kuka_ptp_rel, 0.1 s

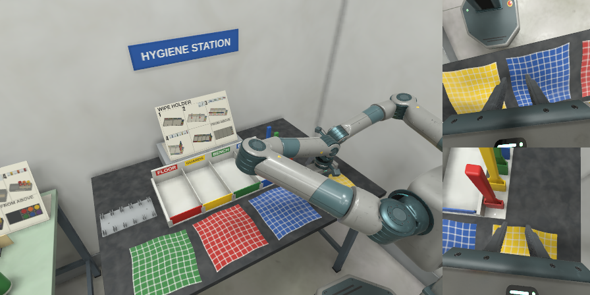R joints 98 12 -104 107 -110 78 96, 613 37 92, 40 2 -91, 5 -100 0, 48. L joints 110 44 -107 140 -83 78 -86, 405 188 126, 0 1 -100, -1 100 1, 49. Torso joints 665. Base. Camera -190 832 982, 75 -27 -60, -36 -93 -4

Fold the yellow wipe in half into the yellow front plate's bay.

R: PTP_REL {A1 -0.40, A2 0.50, A3 0.54, A4 -2.34, A5 4.31, A6 0.66, A7 -3.64}
L: PTP_REL {A1 -0.61, A2 -3.37, A3 0.35, A4 -0.49, A5 -0.43, A6 -0.62, A7 2.93}
